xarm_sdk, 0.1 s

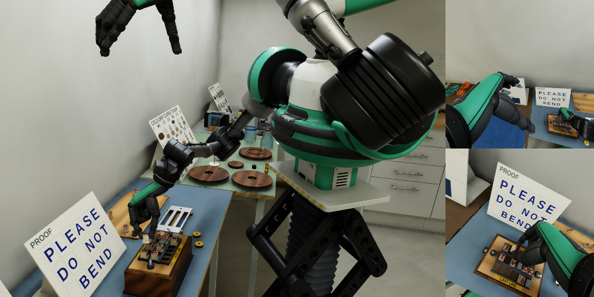R 429 -78 132, -5 34 -94, 86 -46 -22, 3, tips 16 34 125, 16 59 125, 6 45 63, -10 43 56, -22 42 51. L 453 83 596, 0 -35 -94, -100 0 0, 96, tips 15 12 123, 21 -106 124, 4 -106 125, -13 -107 122, -28 -104 102. Base. Camera 524 677 611, -34 -89 -31, -94 34 6
right.set_servo_cartesian([429.3, -78.1, 132.0, -167.1, -15.8, 58.4])
right.set_gripper_position(24)
right.move_thumb(15.6, 34.4, 124.5)
right.move_index(16.0, 59.4, 125.3)
right.move_middle(6.1, 44.8, 63.0)
right.move_ring(-10.0, 43.2, 55.9)
right.move_little(-22.0, 42.1, 50.6)
left.set_servo_cartesian([453.1, 83.4, 595.6, 179.9, -20.4, -90.1])
left.set_gripper_position(850)
left.move_thumb(15.1, 12.0, 123.1)
left.move_index(21.1, -105.7, 124.2)
left.move_middle(4.0, -106.2, 125.3)
left.move_ring(-12.5, -106.9, 121.5)
left.move_little(-28.1, -104.4, 102.2)
base.move(0.0, 0.0, 0.0)

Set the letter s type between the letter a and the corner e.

right.set_servo_cartesian([429.8, -76.7, 128.0, -167.1, -15.9, 58.4])
right.set_gripper_position(2)
right.move_thumb(17.1, 46.2, 121.2)
right.move_index(17.6, 49.0, 121.8)
right.move_middle(6.0, 44.9, 63.0)
right.move_ring(-10.2, 43.5, 55.8)
right.move_little(-21.4, 41.7, 50.9)
left.set_servo_cartesian([453.1, 83.5, 595.6, 179.9, -20.4, -90.1])
base.move(0.1, -0.1, 0.0)
